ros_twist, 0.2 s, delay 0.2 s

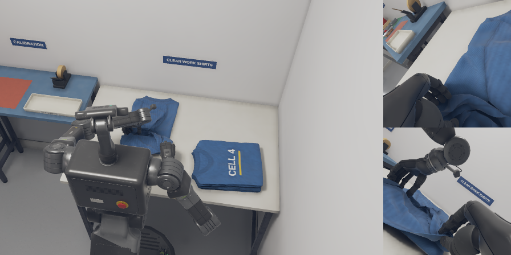R 406 -118 857, 62 17 -77, 74 20 64, 0, tips 13 40 123, 23 53 126, 4 56 128, -13 47 122, -28 49 109. L 515 67 832, -3 -6 -100, -43 -90 7, 38, tips 15 -20 124, 21 -73 126, 4 -73 125, -13 -74 121, -28 -76 109. Base. Camera -775 -375 2444, 65 6 -76, 14 -99 4

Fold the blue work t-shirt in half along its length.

right_twist: {linear: {x: 0.000, y: 0.000, z: 0.000}, angular: {x: 0.00, y: 0.00, z: 0.00}}
right_gripper: {position: 0.000}
right_thumb: {thumb_x: 0.000, thumb_y: 0.000, thumb_z: 0.000}
right_index: {index_x: 0.000, index_y: 0.000, index_z: 0.000}
right_middle: {middle_x: 0.000, middle_y: 0.000, middle_z: 0.000}
right_ring: {ring_x: 0.000, ring_y: 0.000, ring_z: 0.000}
right_little: {little_x: 0.000, little_y: 0.000, little_z: 0.000}
left_twist: {linear: {x: 0.001, y: 0.003, z: -0.012}, angular: {x: 0.09, y: -0.05, z: 0.00}}
left_gripper: {position: 0.037}
left_thumb: {thumb_x: -0.001, thumb_y: -0.006, thumb_z: 0.000}
left_index: {index_x: 0.000, index_y: 0.000, index_z: 0.000}
left_middle: {middle_x: 0.000, middle_y: 0.000, middle_z: 0.000}
left_ring: {ring_x: 0.000, ring_y: 0.000, ring_z: 0.000}
left_little: {little_x: 0.000, little_y: 0.006, little_z: 0.000}
cmd_vel: {linear: {x: 0.000, y: 0.000}, angular: {z: 0.00}}
